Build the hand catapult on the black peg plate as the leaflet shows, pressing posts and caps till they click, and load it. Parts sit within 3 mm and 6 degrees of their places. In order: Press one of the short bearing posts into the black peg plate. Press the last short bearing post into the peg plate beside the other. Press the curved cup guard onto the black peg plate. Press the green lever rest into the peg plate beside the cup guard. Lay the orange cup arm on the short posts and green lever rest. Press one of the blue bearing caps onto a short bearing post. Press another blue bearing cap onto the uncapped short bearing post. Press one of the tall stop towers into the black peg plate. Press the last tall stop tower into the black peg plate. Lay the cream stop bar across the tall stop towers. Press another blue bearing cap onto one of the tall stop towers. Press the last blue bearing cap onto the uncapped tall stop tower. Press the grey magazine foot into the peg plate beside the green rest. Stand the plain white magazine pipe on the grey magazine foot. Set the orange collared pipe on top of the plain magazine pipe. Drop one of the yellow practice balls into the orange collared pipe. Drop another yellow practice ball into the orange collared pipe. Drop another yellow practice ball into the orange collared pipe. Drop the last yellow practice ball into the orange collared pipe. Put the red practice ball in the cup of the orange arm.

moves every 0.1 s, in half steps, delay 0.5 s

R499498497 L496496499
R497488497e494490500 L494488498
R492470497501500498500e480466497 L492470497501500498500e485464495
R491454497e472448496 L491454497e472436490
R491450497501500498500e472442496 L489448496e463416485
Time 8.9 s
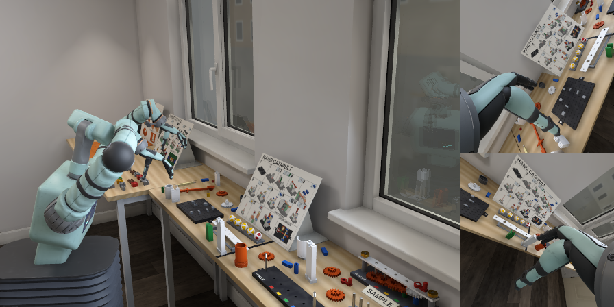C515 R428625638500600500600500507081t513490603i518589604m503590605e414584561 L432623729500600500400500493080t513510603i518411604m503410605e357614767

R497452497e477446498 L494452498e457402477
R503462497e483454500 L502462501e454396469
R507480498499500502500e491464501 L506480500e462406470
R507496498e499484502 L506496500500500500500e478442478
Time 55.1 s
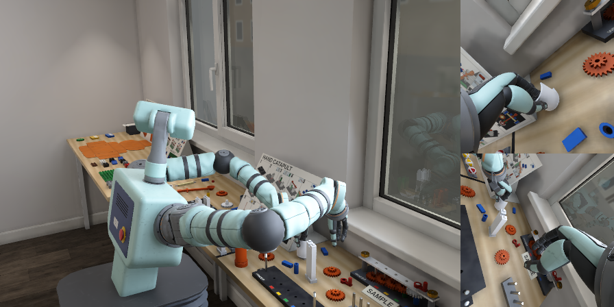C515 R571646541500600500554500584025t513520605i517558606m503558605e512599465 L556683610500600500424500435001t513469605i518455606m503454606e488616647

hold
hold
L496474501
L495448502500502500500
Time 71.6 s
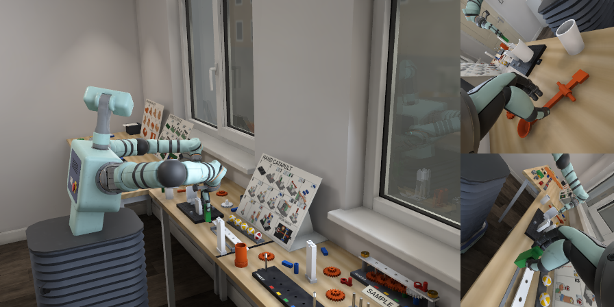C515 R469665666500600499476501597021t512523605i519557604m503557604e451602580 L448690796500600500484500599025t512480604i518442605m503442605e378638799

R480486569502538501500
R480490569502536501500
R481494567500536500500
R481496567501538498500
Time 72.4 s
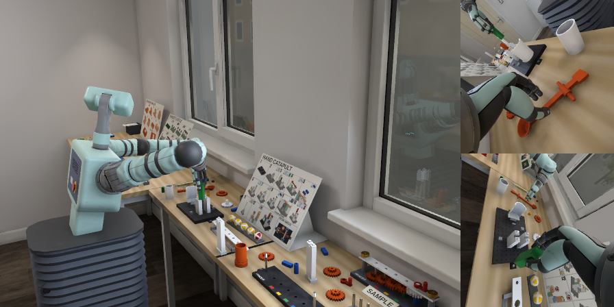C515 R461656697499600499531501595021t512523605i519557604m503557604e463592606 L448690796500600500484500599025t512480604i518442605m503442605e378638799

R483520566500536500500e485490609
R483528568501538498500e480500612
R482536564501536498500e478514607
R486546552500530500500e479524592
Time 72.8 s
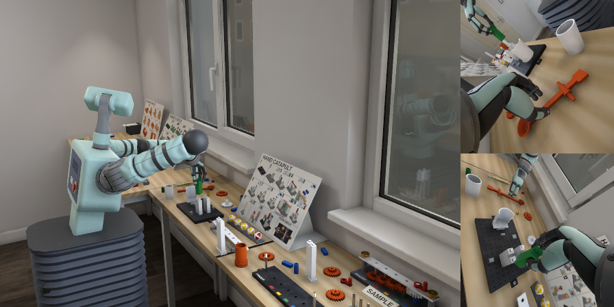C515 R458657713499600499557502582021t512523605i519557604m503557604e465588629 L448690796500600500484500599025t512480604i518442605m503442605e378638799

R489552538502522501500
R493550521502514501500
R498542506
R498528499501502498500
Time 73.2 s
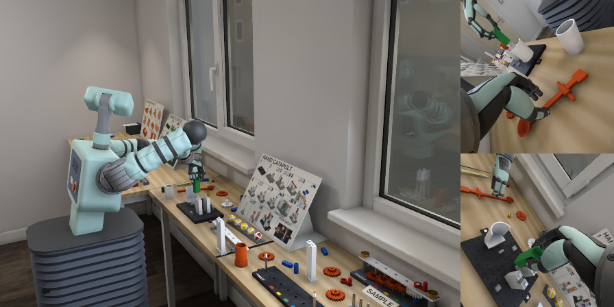C515 R454662728498600499578502563021t512523605i519557604m503557604e461587653 L448690796500600500484500599025t512480604i518442605m503442605e378638799

R499516497
R499506497
R499502497
R499502496
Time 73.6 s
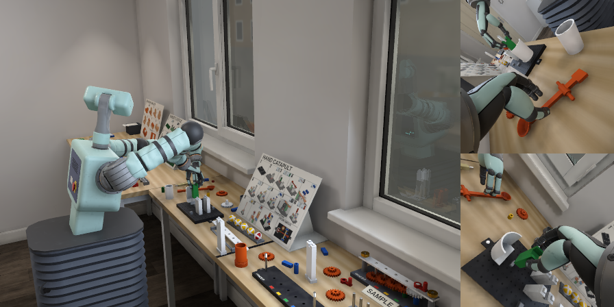C515 R452673737498600499586502551021t512523605i519557604m503557604e458593664 L448690796500600500484500599025t512480604i518442605m503442605e378638799

hold
R499498497
hold
hold
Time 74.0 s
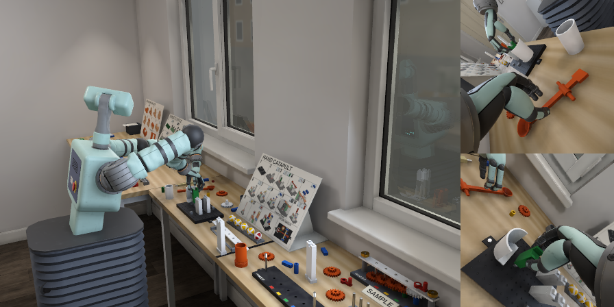C515 R452677737499600500586501551021t512523605i519557604m503557604e459595665 L448690796500600500484500599025t512480604i518442605m503442605e378638799

hold
hold
hold
R500498494 L500494494
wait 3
R499500497497506503500
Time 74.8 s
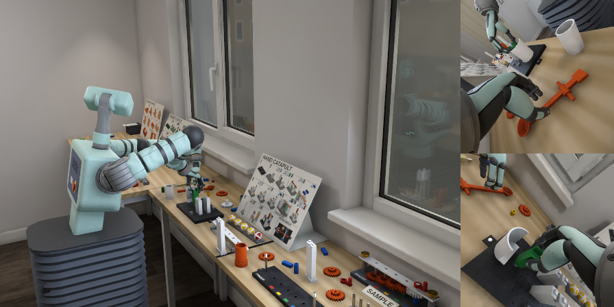C515 R452678737498600500586502551021t512523605i519557604m503557604e459595666 L448690796500600500484500599025t512480604i518442605m503442605e378638799

R499504497496512505500
R499504497497508501500
R499500497
R499498496
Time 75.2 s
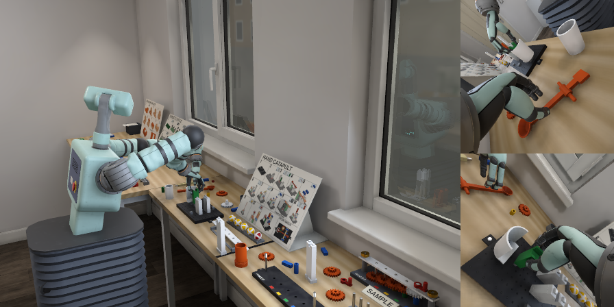C515 R452678736498600500586502551021t512523605i519557604m503557604e459595665 L448690796500600500484500599025t512480604i518442605m503442605e378638799

hold
R501500498
R500500500
R498502499
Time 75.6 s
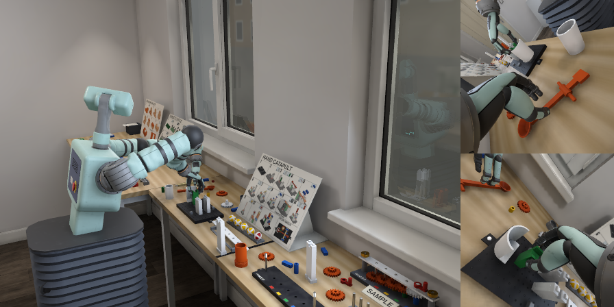C515 R452679736497600497589504546021t512523605i519557604m503557604e458596667 L448690796500600500484500599025t512480604i518442605m503442605e378638799

R499504497
R499502496
hold
hold
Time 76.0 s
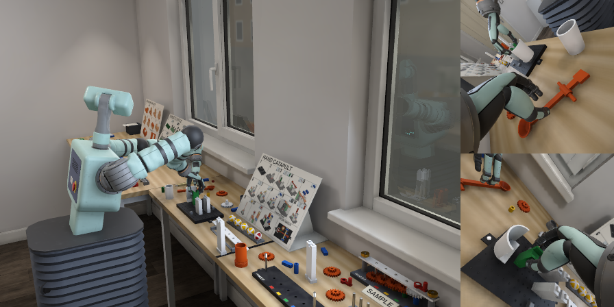C515 R452679736497600497589504546021t512523605i519557604m503557604e458596667 L448690796500600500484500599025t512480604i518442605m503442605e378638799

hold
R499500497t502513497i498496500m501499501
R499506497t503524491i498489497m501495499
R499508497t505533485i498482494m501491498
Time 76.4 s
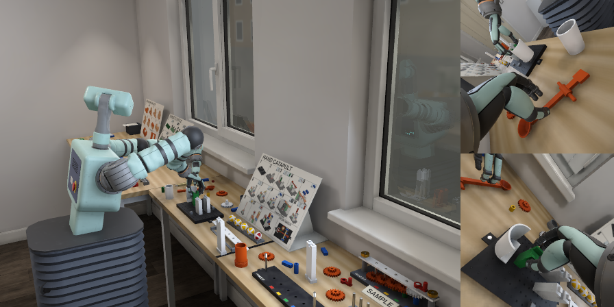C515 R452680736497600497589504546021t512523605i519557604m503557604e458597667 L448690796500600500484500599025t512480604i518442605m503442605e378638799

R499510497t504531485i499480493m500489496
R499514497t504530486
R499518496 L499498497
R501518496
R501514496t504531486m501491498
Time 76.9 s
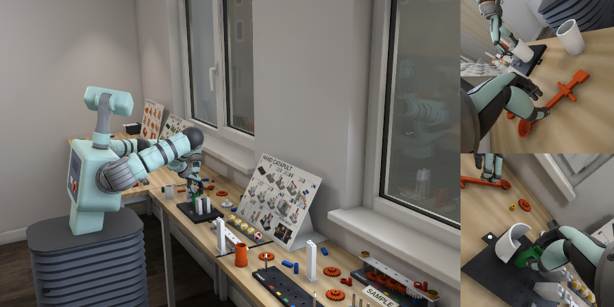C515 R452681736497600497589504546021t512525604i518559605m503559605e458597668 L448690796500600500484500599025t512480604i518442605m503442605e378638799

R501506496
R501496496
R501496496
hold
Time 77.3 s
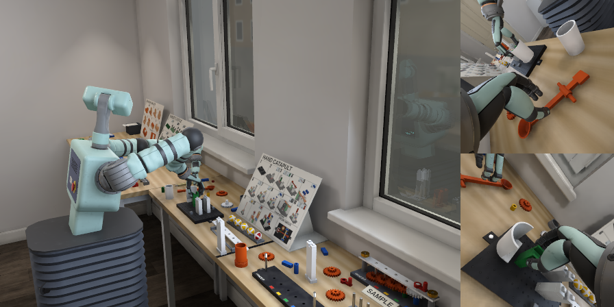C515 R452682736498600498589503546020t512525604i518558604m503558604e458598668 L447689796500600500484500599025t512480604i518442605m503442605e378638799

hold
hold
Rt503525490i499486496m500493498 L499516497
R501496498t501509498i500495499m500498499 L499534497
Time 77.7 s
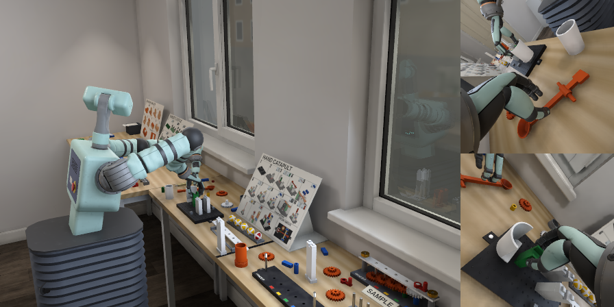C515 R452682736497600497589504546020t512525604i518557604m503558604e458598668 L448690796500600500484500599025t512480604i518442605m503442605e378638799

Rt500499500i500501500m500501500 L499530497
Rt500499500i500501500 L499516497
Rt500499500i500502500m500502500 L498506495
Rt500499499i500503500m500503500
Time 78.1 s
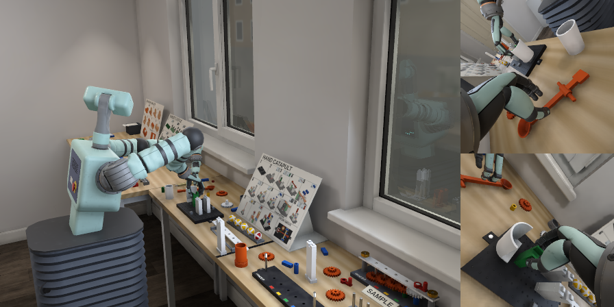C515 R452682736497600497589504546020t512525604i518557604m503558604e458598668 L448690796500600500484500599025t512480604i518442605m503442605e378639799

Rt500494499i500506500m500506500
Rt500491499i500506500
Ri500503501m500503501
Rt500496500 Lt501494500i500504500m500505500
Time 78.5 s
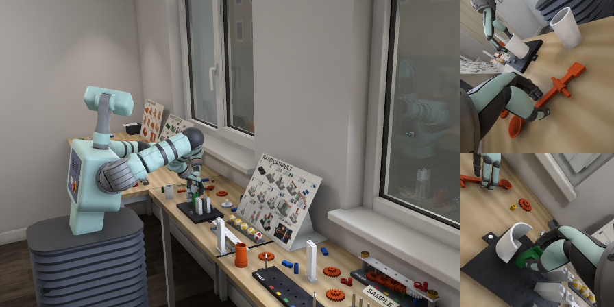C515 R452682736497600497589504546024t512522605i518559605m503559604e458598668 L448697796500600500484500599025t512480604i518442605m503442605e379642798

Lt501491500i501508498m500508497
Rt500501500i500499500 Lt501488498i501508498m500508497
Lt502487497i500508497m501508496
Lt502487496i500508497m501508496
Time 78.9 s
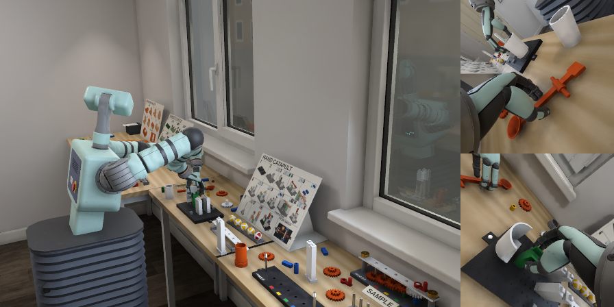C515 R452682736497600497589504546036t512516604i518564605m503564604e458598668 L448697796500600500484500599025t512480604i518442605m503442605e379642798

Lt502487496i499508497m501507496
Lt501486495m500507496
Lt500485494i499508497
hold
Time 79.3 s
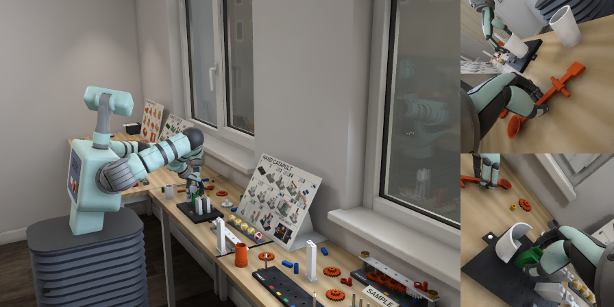C515 R452682736497600497589504546038t512514604i518564606m503565605e458598668 L448697796500600500484500599009t513471604i518449603m503449603e379642798

hold
R499468496 L499468496
R503442492 L499440491502496501500
R522452478 L500426475502484501500
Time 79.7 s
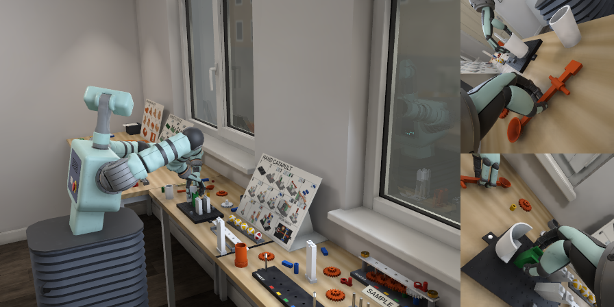C515 R452682736497600497589504546037t512514604i518564605m503565605e458598668 L448697796500600500484500599005t514469604i518451603m504452601e379642798

R545474461500498500500 L501424460500472500500
R564486444500496500500 L504436453500466500500
R576492433500496500500 L507450449500466500500
R579494430500496500500 L507460449500464500500
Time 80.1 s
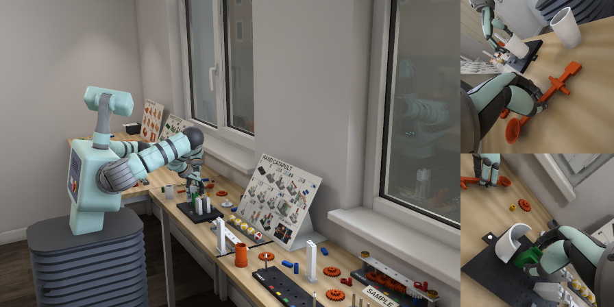C515 R452677736497600497589504546037t512514604i518564605m503564605e458593665 L448692796500600500484500599005t514469603i518451603m504452601e377639799

R576496429500494500500 L504466451500464500500e484476509
R574496426501494498500e518512413 L502470452498464499500
R573498424501496498500e508510416 L504474453498464499500e492490504
R569500422500496500500e503512418 L504476451500466500500e499484502
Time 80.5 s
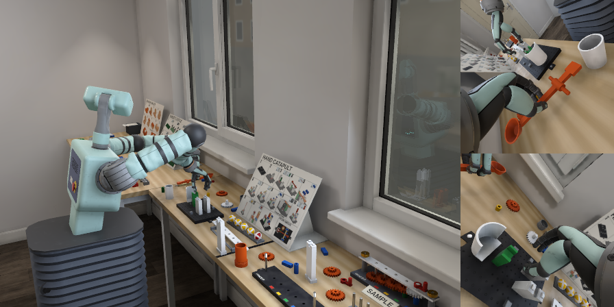C515 R464672727497600498588504548037t512514604i518564605m503564605e464593650 L449678787500600501463498593005t514469603i518451603m504452601e370632803

R569500422500496500500e500518422 L504480451500466500500
R570500421501496498500e494512426 L506480451500464500500
R565502417501494498500 L504482451499464502500
R561500415501494498500 L502482452500466500500
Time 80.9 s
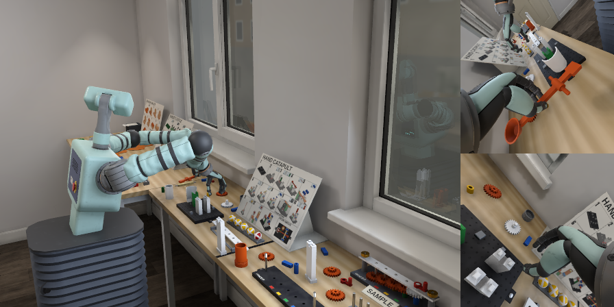C515 R481672711497600498586503552037t512514604i518564605m503564605e468595629 L450671777499600501439498579005t514469603i518451603m504452601e366628805

R561502415501496498500 L502486452500466500500
R559502417500496500500 L504488451498464499500
R555504413500494500500 L506490451498464499500
R554504411501494498500 L504490453499464502500
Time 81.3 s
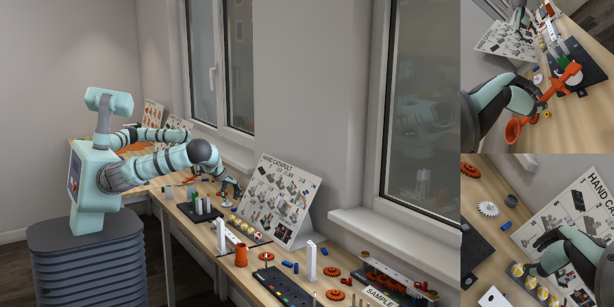C515 R497672694498600498584503555037t512514604i518564605m503564605e467597611 L452668766498600502420497559005t514469603i518451603m504452601e366622805

R550504410501496498500 L504492453499466502500
R548504411500496500500 L504494453500466500500
R546506410498494499500 L504494453500464500500
R543508407499494497500 L503496454500464500500
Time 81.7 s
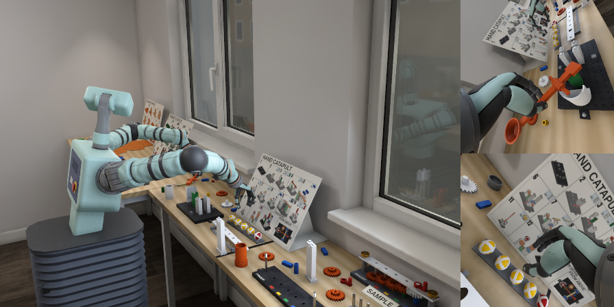C515 R511674675498600499581502558037t512514604i518564605m503564605e463601597 L453665755497600501407497536005t514469603i518451603m504452601e371618803

R541508406501494498500 L504500453500464500500
R537508405501494498500 L504502453497464501500
R535510404499494497500e497518490 L503506454497464501500
R533512406499494497500 L502514456500466500500
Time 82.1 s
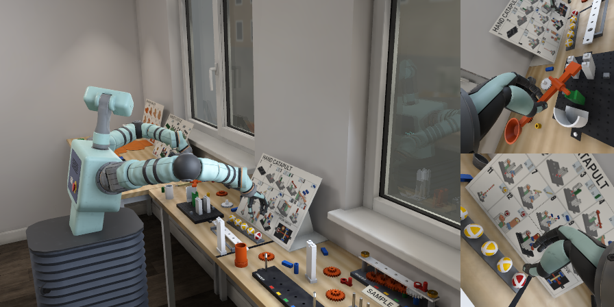C515 R523675655498600499579502561037t512514604i518564605m503564605e459604588 L454664745497600500401497509005t514469603i518451603m504452601e381615799

R528512406500494500500 L502520458500468500500
R525516409500496500500 L502526471500478500500
R523518417501496498500 L498530487500488500500
R516520429499496497500e508546503 L497524497
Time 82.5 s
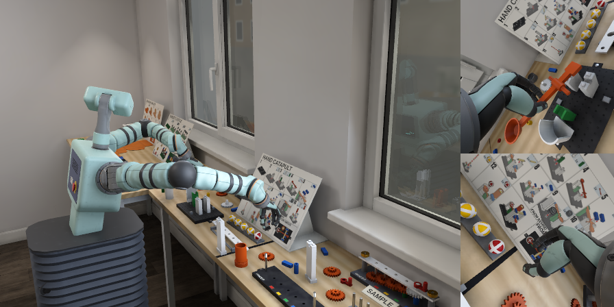C515 R532678633499600500576501565037t512514604i518564605m503564605e456608583 L456665734496600498402496482005t514469603i518451603m504452601e392612790

R510522446e508552503 L497512501
R503528467498498499500e508546507 L496506501
R500530483e509538510
R498516493
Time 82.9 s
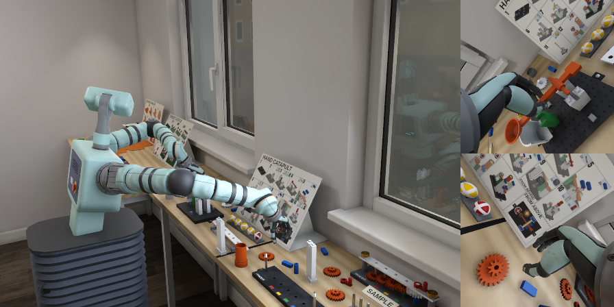C515 R540682612499600500574500568037t512514604i518564605m503564605e456615582 L457671726496600498408495462005t514469603i518451603m504452601e400612783

hold
hold
hold
R497496501 L497498501
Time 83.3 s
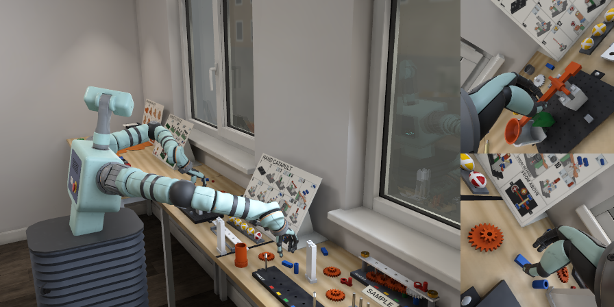C515 R542689602500600500572500569037t512514604i518564605m503564605e457624582 L457674726496600498408495461005t514469603i518451603m504452601e400614783

hold
L497500501496502499500
L497502503487504500500
L498504506485504499500
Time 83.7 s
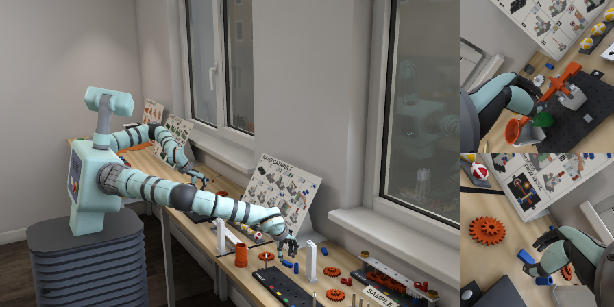C515 R542690601500600500572500569037t512514604i518564605m503564605e457625582 L457674726496600498408495461005t514469603i518451603m504452601e400614783

L498502506
L497502503
L496500501
L496500499
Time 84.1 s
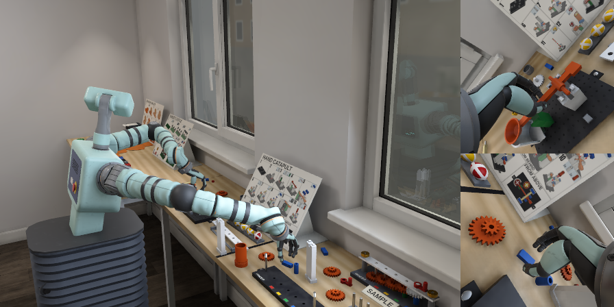C515 R542691601500600500572500569037t512514604i518564605m503564605e457625582 L457675726496600493407494463005t514469603i518451603m504452601e399616785

L498500499
L498500499
L497500501
L499502502
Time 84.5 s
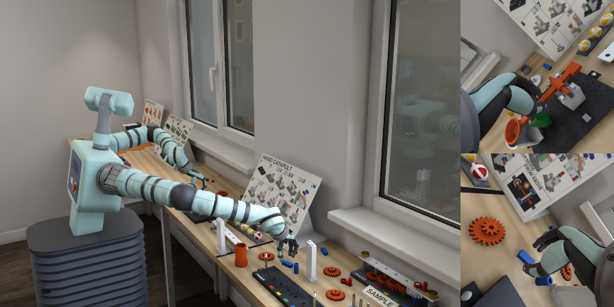C515 R542690601500600500572500569037t512514604i518564605m503564605e457625582 L457676727496599490407493464005t514469603i518451603m504452601e398618786

L497504501
L496504501
hold
hold
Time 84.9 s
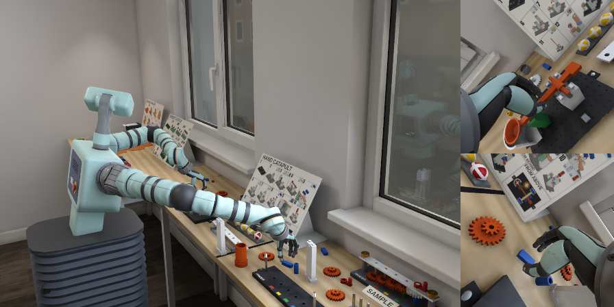C515 R542690601500600500572500569037t512514604i518564605m503564605e457625582 L457677727496599490407493464005t514469603i518451603m504452601e398618786

hold
hold
hold
L497498503
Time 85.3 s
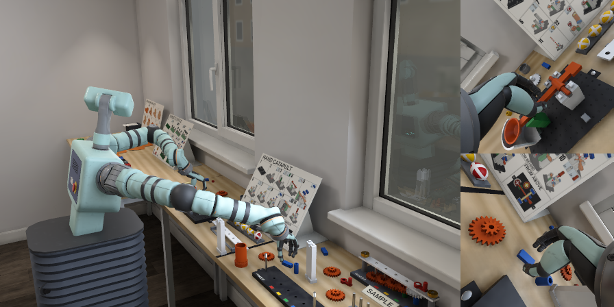C515 R542690601500600500572500569037t512514604i518564605m503564605e457625582 L457678727496599490407493464005t514469603i518451603m504452601e398619786

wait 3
R494504504i500499500m500499500 L497502503t500493498i500504499m500503499
R494514506502500501500t500504500i500496499m500498499 L497506503t501500500i500501500m500501500
R495516507t500502501i500497500m500498500 Lt500501500i500499500m500499500
R497514503t500502500 Lt499501500i500498500m500498500
R497512503t501508499i500495500m500497500e502522507 L496498501t499501500i500497500m500497500
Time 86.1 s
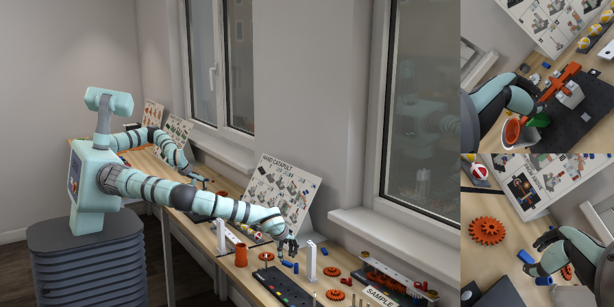C515 R542690601500600500572500569037t512514604i518564605m503564605e457625582 L457678727496599490407493464005t514469603i518451603m504452601e398619786

R496510501t500502500i500499500m500499500e501524504 Lt499501500
Rt500507499i500495499m500497499
Rt500498501i500502500m500499500 Lt499505500i500498501m500498501
Lt499505500m500497502
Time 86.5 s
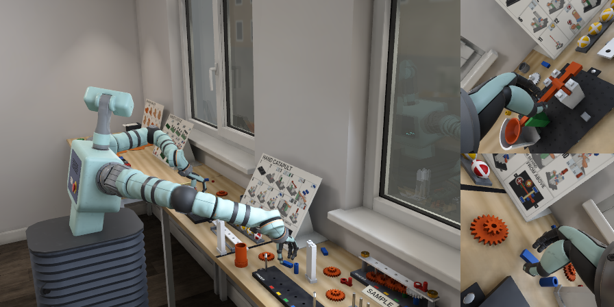C515 R542694602499600501572500569033t513516604i518561605m503563605e458627583 L457679727496599490407493464008t515471604i518450603m503451601e398620786

R497496503 Lt499505500i499498501m500496503
Rt501506500i500496501m500496501 Li499498501
Rt501511499i501492498m500493498 Lm500498502
Rt501514497i501491498m500492497 Lt499501501m500498501
